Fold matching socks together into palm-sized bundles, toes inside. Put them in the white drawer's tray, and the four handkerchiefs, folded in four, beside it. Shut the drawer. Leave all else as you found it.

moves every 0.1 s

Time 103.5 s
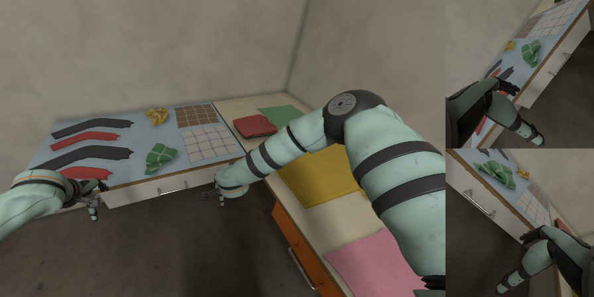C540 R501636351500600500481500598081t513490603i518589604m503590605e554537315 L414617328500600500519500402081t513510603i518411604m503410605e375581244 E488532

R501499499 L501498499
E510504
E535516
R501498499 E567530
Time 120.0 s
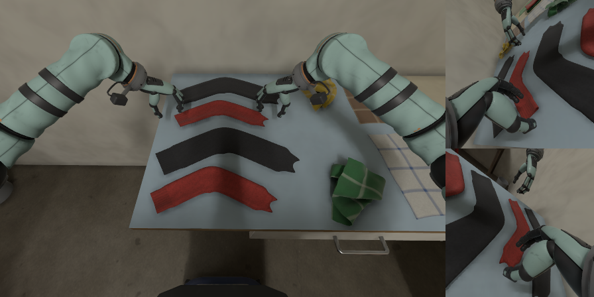C555 R533592349500600499412501548044t513511604i518568605m504568605e598564284 L462592349500600499411499454044t513489604i518433605m504432605e398564284 E500538

R492507513 L508507513
R493512511 L508511511
R493515510 L508515510
R495516509 L506517509
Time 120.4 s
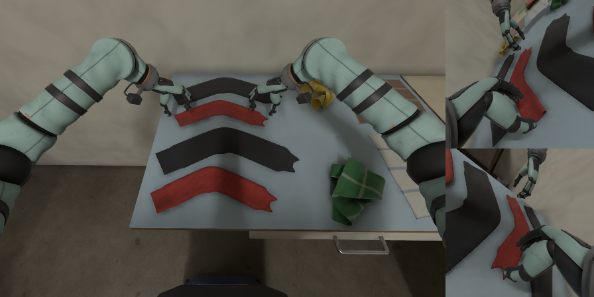C555 R529598355500600499412501547044t513511604i518568605m504568605e591567287 L466598355500600499411499455044t513489604i518433605m504432605e404567287 E500538

R496516508501500500500 L505516507
R496513505 L503512504
R498508502 L502507502
R499503500 L501503501
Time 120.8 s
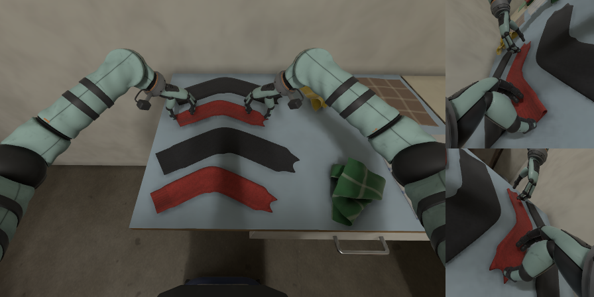C555 R528604357500600500412500547044t513511604i518568605m504568605e588570287 L468604357500600500411500455044t513489604i518433605m504432605e407570288 E500538

hold
hold
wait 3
R499498499
L499498499
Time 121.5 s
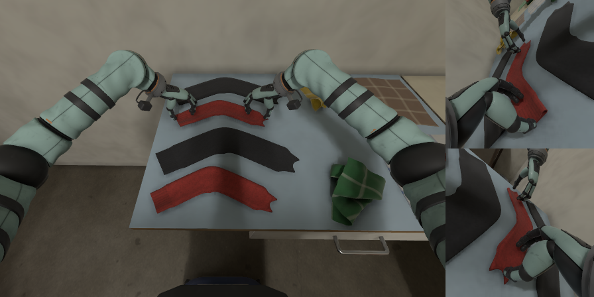C555 R527604358500600500412500547044t513511604i518568605m504568605e588570287 L468604358500600500411500454044t513489604i518433605m504432605e408570288 E500538

hold
L500498499
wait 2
R500500499 L500500499
R500502499 L500502499
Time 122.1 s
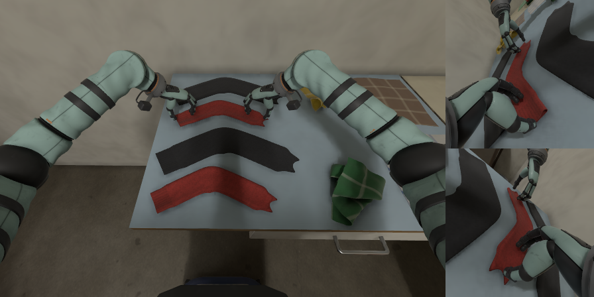C555 R527605358500600500412500547044t513511604i518568605m504568605e588570288 L468605358500600500411500455044t513489604i518433605m504432605e408570288 E500538

R500503498 L500503498
R500502498 L500503498
R500500499
R500499499
hold
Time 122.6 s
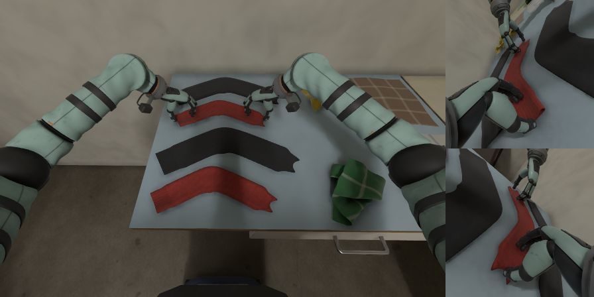C555 R527606358500600500412500547044t513511604i518568605m504568605e587571287 L468606358500600500411500454044t513489604i518433605m504432605e408571287 E500538

hold
R500499499 L500499499
R500500499 L500500499
R500500498 L500501499
R500500498
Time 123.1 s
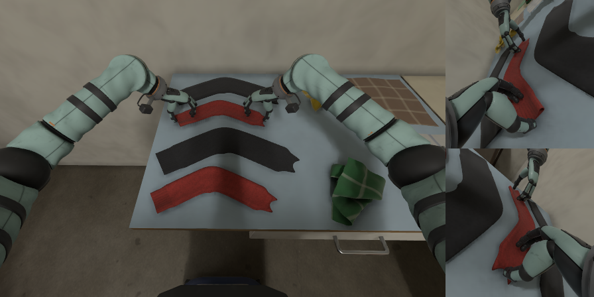C555 R527607358500600500412500547044t513511604i518568605m504568605e587571287 L468607358500600500411500454044t513489604i518433605m504432605e408571287 E500538

hold
L500499499
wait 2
R500500499 L500500499
hold
R500500499 L500501499
R500501499 L500502499
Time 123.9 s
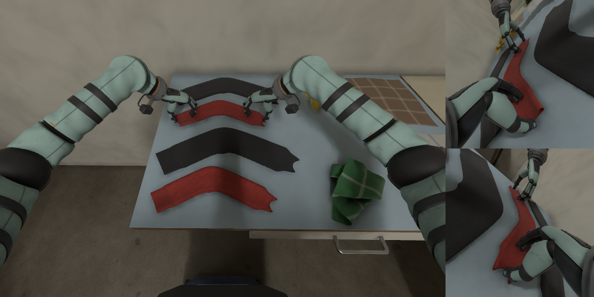C555 R527607358500600500412500547044t513511604i518568605m504568605e587571287 L468607358500600500411500454043t513489604i518433605m504433605e408572288 E500538

Li500499500m500499501
hold
hold
R499501500t500503500i500498500m500499500 L501501499t500497500i500502500m500501500
Rt500512499i500493499m500496500 L502501500t501488499i500507500m500503500
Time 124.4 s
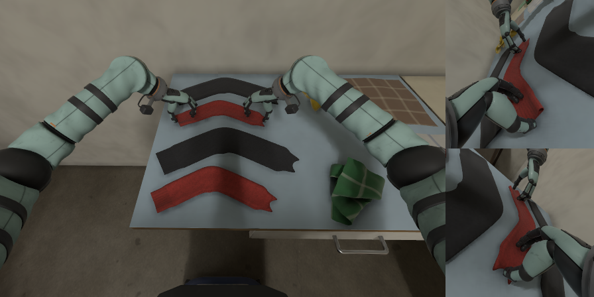C555 R527607358500600500412500547043t513512604i517567605m504567605e587572288 L468607358500600501411500454043t513489604i518433605m503433605e408572288 E500538

R498501500t501523496i500485498m500493499 L502501501t501477496i500514498m500507499
R498501501t503533489i500478494m500488497 L502501500t503467489i500522494m500511497
R498500501t503528489i500479494m500488497 L502501500t502472489i499521494m500512497
Rt502517493i500486496m500490498 L502500500t502483493m500510498
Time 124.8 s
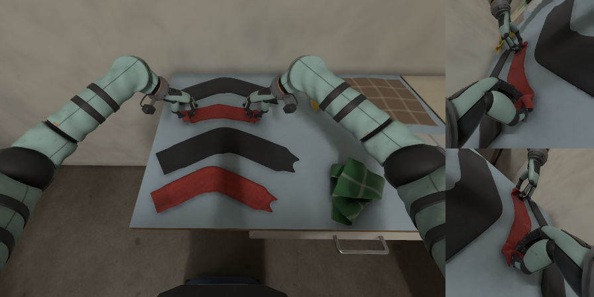C555 R526608359500600500412500547003t515538598i518551602m504556602e586572288 L469608358500600500411500454003t514462598i517450602m503444602e409572288 E500538

R498498499t500506499i499493499m500495500 Lt500495499i500507499m500505500
R498498499t500504500i499493499m500497501 L502499499t501496500m500503501
R498499500m500497501 L502499500t501497500i500507499m500502501
R498499501t500504499 L502499500m500503501
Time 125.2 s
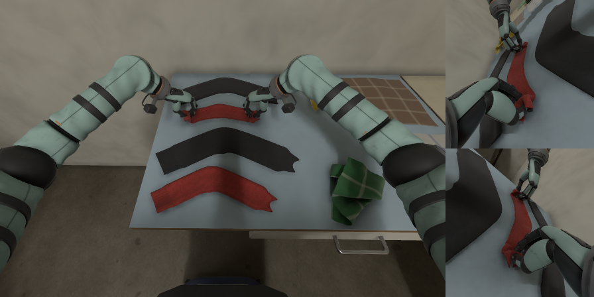C555 R525607359500600500412500547001t514538600i517550603m504552603e585571288 L470607359500600500411500454001t514463600i518450603m503449603e410571289 E500538

R498499501t500503499i500493498m500497500 L503500500
R498499500t501505499m500497500 L503500501t500494499i500508498m500503500
R498499500t501509497i500490497m500496499 Lt501491497i500510497m500504499
R497499500t502513495i499488496m500495499 L502500500t501487495i500512496m500505499
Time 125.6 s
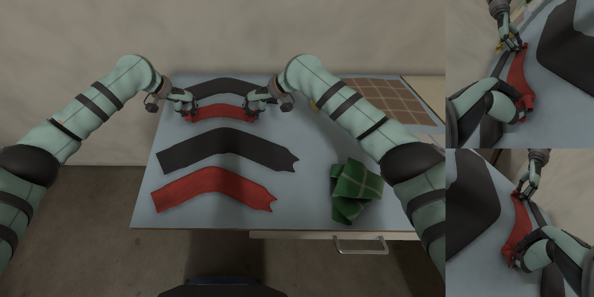C555 R524607360500600500412500547000t514537601i518549604m503550604e584571289 L471607359500600500411500454000t514463601i518451604m503451604e411571289 E500538

R497499500t503519490i499483493m500493497 L503500500t502481491i499517493m500507497
R498499501t503521489m500492497 L503500500t502480490i499518492m501507497
R498499501t503522488i500482492 L503500500t502479489i499519492m501507497
Ri500481492m501492497 L502500501t503479488i501520491m501507497
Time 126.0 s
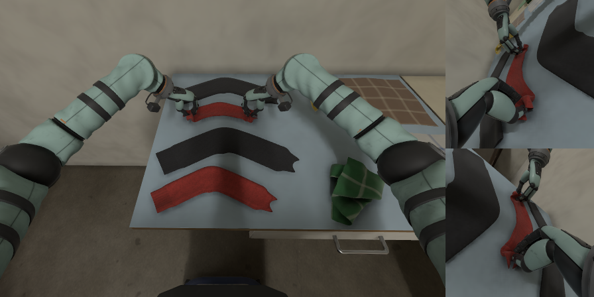C555 R523607360500600500412500547000t513537601i516549604m503548604e583571290 L472607360500600500411500454000t513462601i515451605m504453603e412571290 E500538

R499499500 Lt503478488m500508497
Rt504523487i501480491m501492496 L501501499i500521490
R500500499t504524487m501491496
Lt503477487m501508496
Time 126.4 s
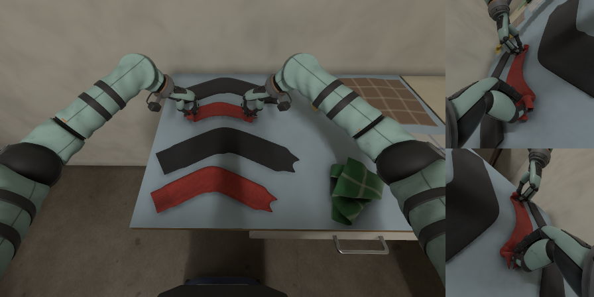C555 R523607360500600500412500547000t513537602i517548605m504547604e583571290 L472607360500600500411500454000t514462601i517451605m503455603e413571290 E500538

R500498499 L500499499
R500493498i499480490 L500493498i499522490
R500485497t504524486 L500486497
R500475495 L500476495
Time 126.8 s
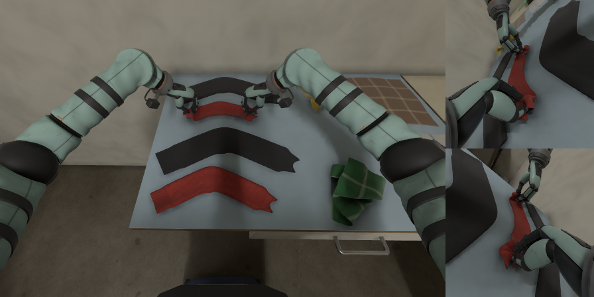C555 R523603359500600500412500547000t513538602i519547605m505547604e583569289 L472603359500600500411500454000t515462602i518451605m504455603e412570289 E500538

R500470493m499490495 L500470492
R500472491 L500472491i498522489
R500477490 L500477490
R499481486t504524486 L500481487
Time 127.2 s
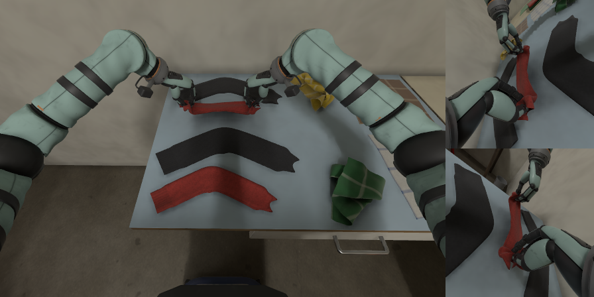C555 R523592356500600500412500548000t513538602i520547605m502546604e586564290 L472592356500600500411500454000t515462602i518451605m504455603e408565290 E500538

R499483482 L499483483
R499484478 L498484478
R498485476i497480490 L498485475
R498488475 L498488474
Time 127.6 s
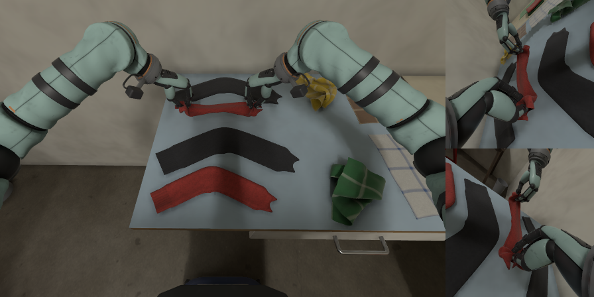C555 R522586346500600501412500548000t512538602i518547605m502546604e592562288 L471586346499600501411500454000t515462602i517451605m504455603e402562287 E500538

R498491475 L498491475
R498495475 L498495475
R498499474 L498498475
R498500472 L497500473
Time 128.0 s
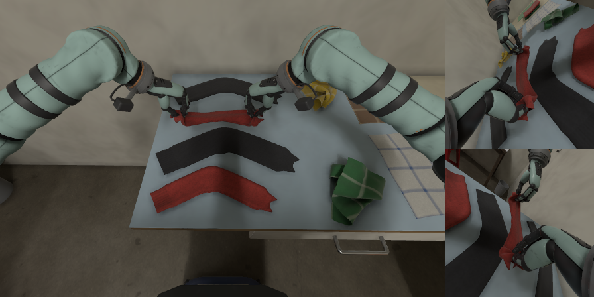C555 R521585335500600501412500548000t512538602i517547605m502546604e598561284 L470585335500600501411500454000t515462602i517451605m504455603e395561283 E500538

R497501470 L497501470
R497502469m502491496 L497502468
R497503469 L497503468
R497503470 L497503470
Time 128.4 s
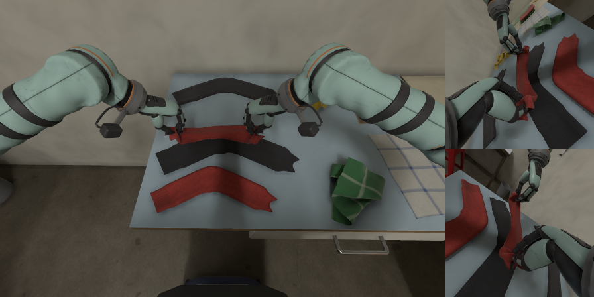C555 R519586322500600501412500548000t512538602i517547605m502546604e603561281 L469586322500600501411500454000t515462602i517451605m504455603e388561277 E500538

R498503472 L498503472
R498503475t505525486e505506494 L498503475
R498503478 L498502478e493504491
R499501484 L499501484
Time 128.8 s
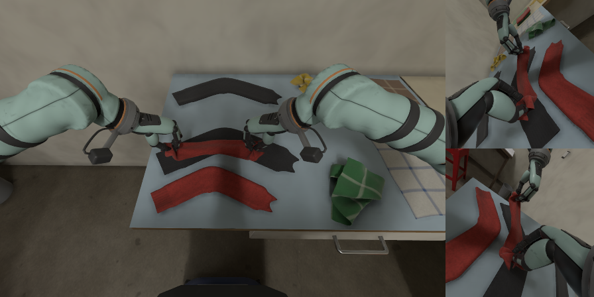C555 R518588312500600501412500548000t512538602i517547605m502546604e606563278 L468588312500600501411500454000t515462602i517451605m504455603e383561272 E500538

R500500490i499479490 L499501490
R499499495m502490495 L500500495
L500499498
R500499499
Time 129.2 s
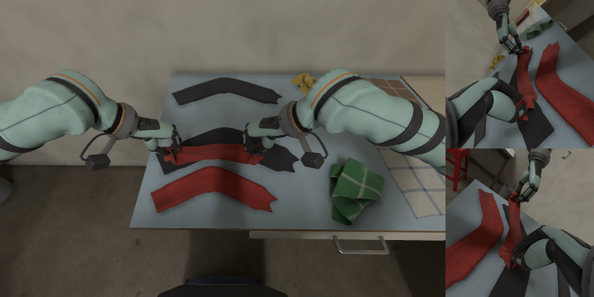C555 R518588310500600500412500547000t512538602i518547605m504546605e606563278 L467589310500600500411500454000t515462602i517451605m504455603e382561270 E500538

Rt505526485i498479489
hold
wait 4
R500501496 L501501496
R500503492 L501504492
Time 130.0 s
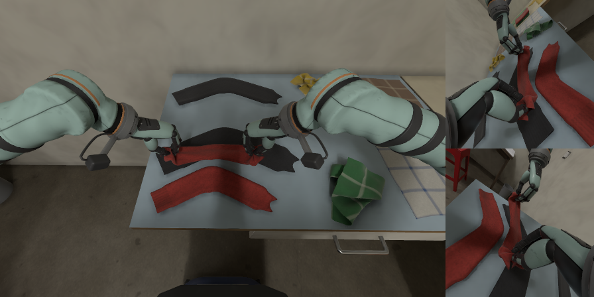C555 R518589310500600500412500547000t513538602i519547605m504546605e607563278 L468589310500600500411500455000t515462602i517451605m504455603e382561270 E500538

R500507487 L500507487
R499510483 L500509483
R499512480 L501512481
R499513481 L501513480
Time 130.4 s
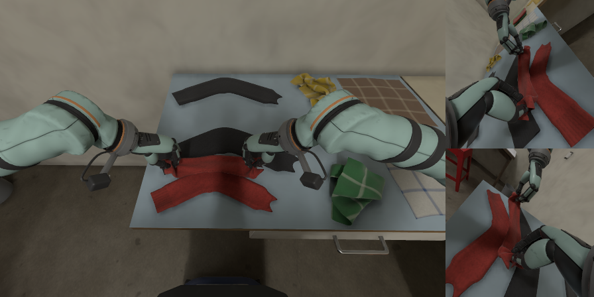C555 R518594303500600500412500547000t513538602i519547605m504546605e608566275 L468594303500600500411500454000t515462602i517451605m504455603e380563267 E500538

R499513483 L501513482
R499512485 L500512485
R500512487 L500512487
R500512489 L500512489
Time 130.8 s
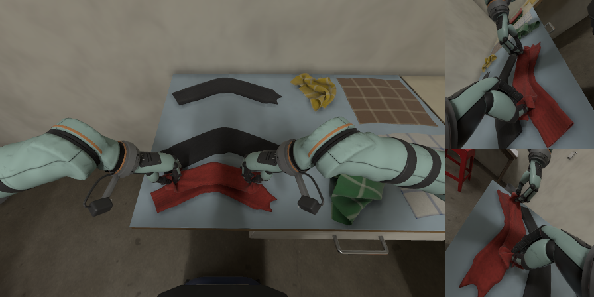C555 R517600297500600500412500547000t513538602i519547605m504546605e609570273 L468600297500600500411500454000t515462602i517451605m504455603e378566263 E500538

R500511490 L500511490
R500510491 L500510491
R500507493 L500507493
R500505495 L501504495
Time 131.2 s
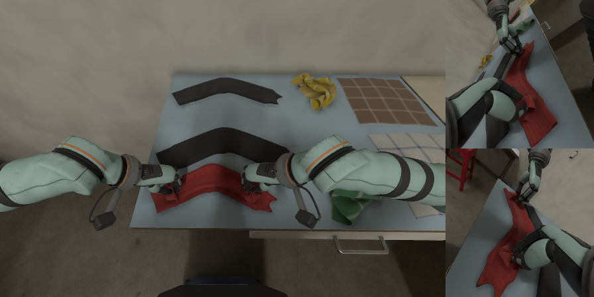C555 R517605294500600500412500547000t513538602i519547605m504546605e609573271 L468605293500600500411500454000t515462602i517451605m504455603e377569261 E500538

L501502498
L500500499
hold
hold
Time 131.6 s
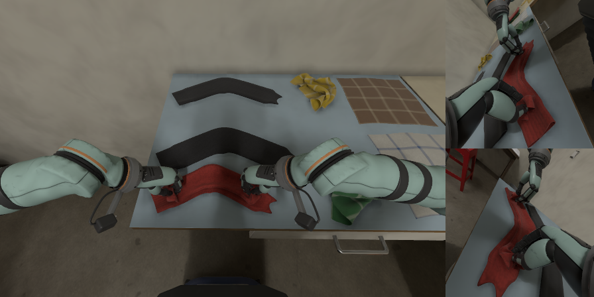C555 R517605293500600500412500547000t513538602i519547605m504546605e609574270 L468606293500600500411500454000t515462602i517451605m504455603e377570261 E500538

R502499498 L499499498m500507497
Rt503518491i498484493m500493497 L498499498t501484492i499517493m500504498
R502498498t501502499i498496498m499500499 L498498498t499498499i500506497m499498500
R503498497t501493502i500501500m499502500 L498498498t498508503i500499500m499494502
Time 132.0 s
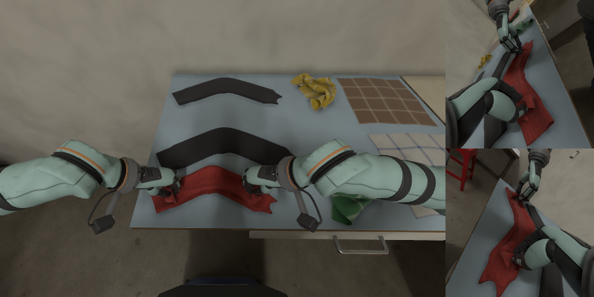C555 R518605293500600500412500547000t511537603i516548605m503547605e610574270 L467606292500600500411500454000t514463602i517451605m504454604e377569260 E500538

R503499497t501486502i502507500m500508500 L498498498t498514503i501495500m500490502
R503499498t501490502i502503500m500503501 L498498498t498512503i500497500m500493502
R503499498t500488501i501508500m500507501 L497499497t499512501i500493500m500492500
R502499498t500497500i500502500m500501500 L497499497t500503500i500499500m500499500
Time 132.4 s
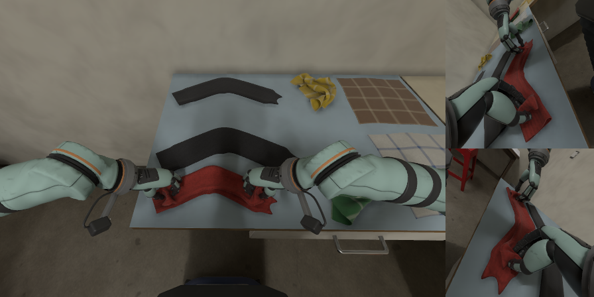C555 R519606292500600500412500547016t513524605i518553605m503553606e611573269 L466606292500600500411500454019t512477605i518446605m503445605e376569259 E500538

R502498498t500494500i500507500m500507500 L498498498t500505500i500494500m500495500
R503498498t500500499i499501500m500501500 L498498498t500501500i500498500m500499500
R503498498t500494500i500506500m500507500 L498499498t500506500i500493500m500493500
R502498498t500499500i500501500m500501500 L498499498t500501500i500499500m500499500
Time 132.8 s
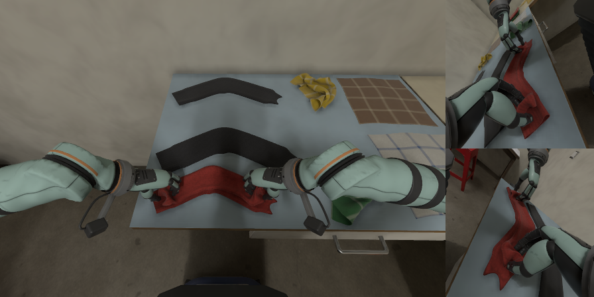C555 R520605292500600500412500547024t512521604i518558605m503558606e612573268 L465605291500600500411500455026t512480605i518441605m503441605e375568257 E500538

R502499497t500493500i500507500m500507500 L497498498t500506500i500494500m500494500
R503499497t500498500i500502500m500501500 L497498498t501501500i500499500m500499500
R503498498t500493500i500507500m500507500 L498499498t501507500i500493500m500493500
R502498498t500493500i500506500m500507500 L498499498t500507500i500494500m500494500
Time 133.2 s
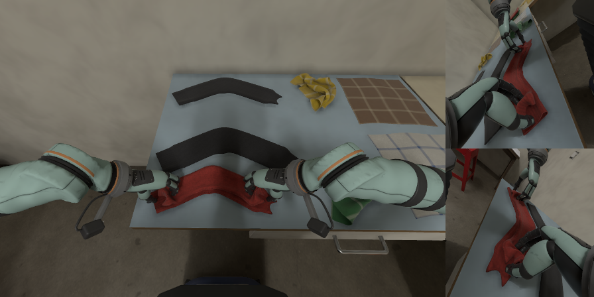C555 R522605291500600500412500547034t512516605i518563605m503563606e614572267 L463605291500600500411500454035t513484605i518437605m503437605e374567256 E500538

R501499499i500506500
R501499499
hold
hold
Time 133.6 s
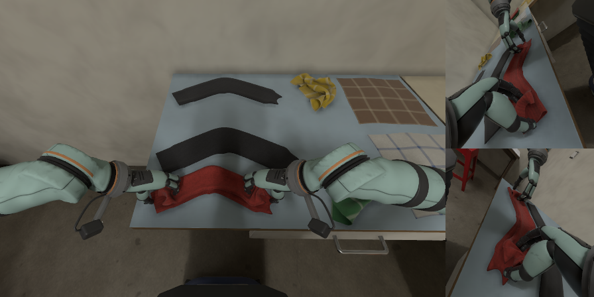C555 R522605291500600500412500547044t512511604i518567605m503568606e614572266 L463605291500600500411500454044t512489605i518433605m503433605e374567256 E500538

R502495498 L498494497
R504490497 L495488496
R506486496 L493484495e495492494
R507483496e506491497 L492481495500501500500e499514491
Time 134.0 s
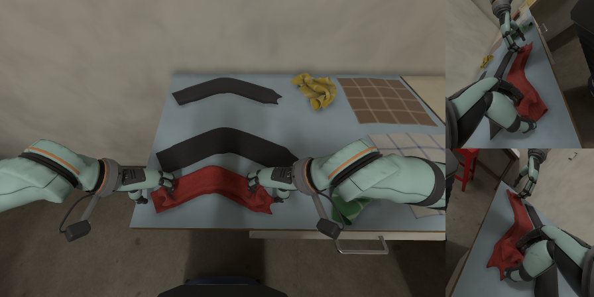C555 R524601290500600500412500547044t512511604i518568605m503568606e616569266 L461600289500600500411500455044t512489605i518433605m503433605e372563254 E500538

R506485496e503501495 L495482495e514554493
R505489497e500510495 L494487496e530578493
R503494498e499510497 L494494499500499500500e525555494
R501497499 L497498500e511520499
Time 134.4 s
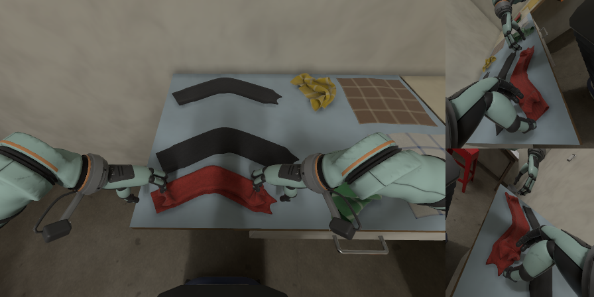C555 R526597289500600500412500547044t512511604i518568605m503568606e616570264 L458596288501600500411501455044t512489605i518433605m503432605e380587250 E500538

hold
hold
R498502499t500501500i500499500m500499500 L503502500t500499500i500501500m500501500
R495505500 L506506502t500498500i500501500
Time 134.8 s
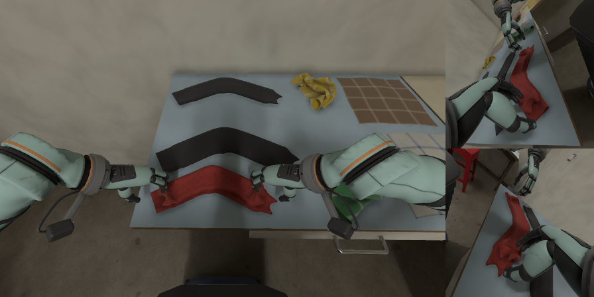C555 R525598289500600500412500547044t512511604i518567605m503568606e616571264 L459597289500600500411500455044t512489605i518433605m503433605e381588250 E500538

R493508502m500498500 L508510505
R492509502m500499500 L509512506
R493509501t501505500i500497500m500498500 L507511503i500501500m500501500
R496508500t500501500i500499500 L504509501
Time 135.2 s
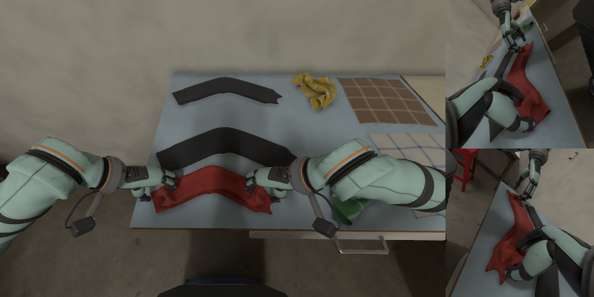C555 R522603290500600500412500547040t513513605i518566605m503566606e613575266 L462602291500600500411500455041t512487605i518434605m503434605e384592251 E500538

R499507499 L502508500
R500507499t500499500 L501508499
R500507499 L500507499e505509494
R500506499 L500505499e505508495
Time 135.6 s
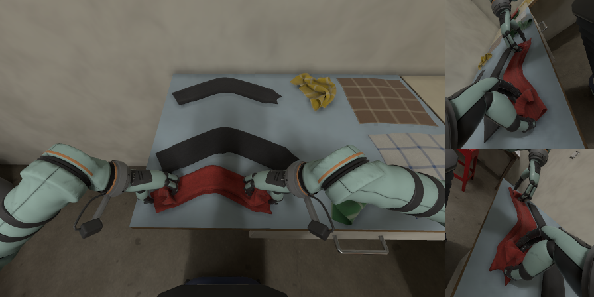C555 R522606290500600500412500547040t513513605i518566605m503565606e612578264 L463606291500600500411500455041t512487605i518434605m503434605e386596249 E500538

R500504499 L500503499
R500502499m500501500 L500502499
Rm500501500
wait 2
R499501500t500503500i500498500m501500500 L501502500t500499499i500501500
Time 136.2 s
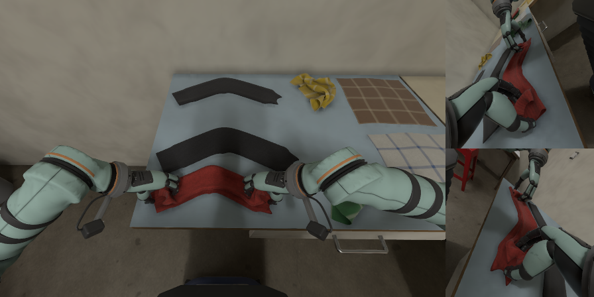C555 R522607290500600500412500547039t513513605i518565605m503565605e612579264 L463607292500600501411501455040t512487605i517434605m503434605e387597248 E500538

Rt501511498i500493499m500497499 L502502500t501493499i500504500m500502500
R498501501t502523495i500486498m500493499 L502501500t500498499i500502500
R498501501t503532489i499479495m500489498 L502501501t500496500i500504500m500504500
R498501500t503527489i499480494m500489498 L502501501t500497500i500504500m500504500
